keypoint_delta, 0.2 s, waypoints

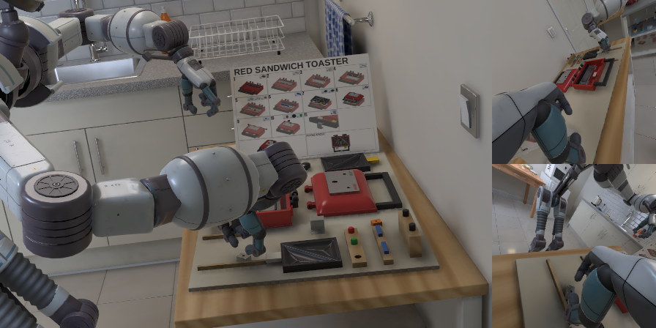R -88 719 1374, -4 100 6, -65 -7 76, 16, tips 24 32 133, 26 84 136, 9 54 93. L -192 574 1957, 0 100 0, -74 0 68, 28, tips 24 -25 134, 24 -92 136, 9 -54 92. Base. Camera 754, -4 35 93, 99 11 0

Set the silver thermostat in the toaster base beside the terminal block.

R502499502498500504497501491t500499500i500500500m500500500 L500500500496500503503500497t500500500i500500500m500500500 B500500500
